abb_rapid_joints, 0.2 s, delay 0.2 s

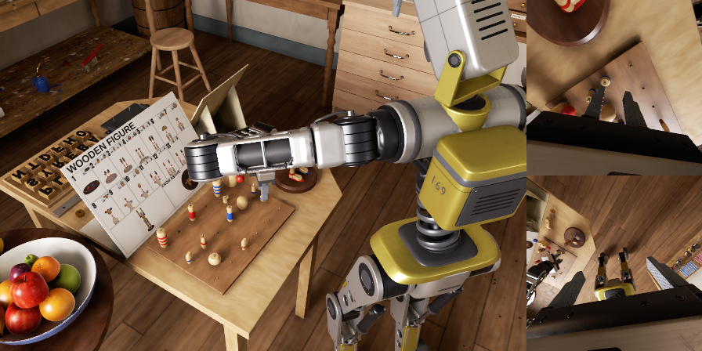R joints 151 18 -121 79 -34 98 -131, 393 -94 546, 0 0 -100, 0 -100 0, 110. L joints 57 76 -88 117 -112 67 -50, 325 330 71, 0 0 -100, -100 9 0, 33. Torso joints 456. Base. Camera -551 577 983, 70 -20 -68, -27 -96 0
T_ROB_R: MoveAbsJ [151.3,18.2,-121.0,79.5,-33.9,98.1,-131.3], vmax, fine, tool0;
T_ROB_R: g_MoveTo 110.0;
T_ROB_L: MoveAbsJ [56.9,75.6,-88.5,116.8,-112.0,66.9,-49.7], vmax, fine, tool0;
T_ROB_L: g_MoveTo 32.8;
Set_torso [455.8];
Set_base [0.0,0.0,0.0];

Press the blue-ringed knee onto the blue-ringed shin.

T_ROB_L: MoveAbsJ [55.5,72.1,-88.8,112.9,-113.4,65.5,-49.6], vmax, fine, tool0;
Set_base [-0.2,0.0,0.0];
